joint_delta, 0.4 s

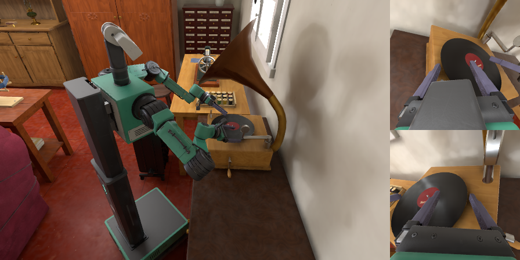R joints 3 67 -48 122 -26 -61 -59, 498 -277 907, 87 -22 -45, -40 -85 -34, 74. L joints 86 12 -134 63 46 26 82, 605 -104 912, 30 -84 -45, -72 -51 48, 74. Torso joints 770. Camera -271 -815 1657, 52 59 -62, 75 -67 0

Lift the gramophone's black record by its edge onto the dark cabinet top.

R500500500503502497498480 L500501499501500501501480
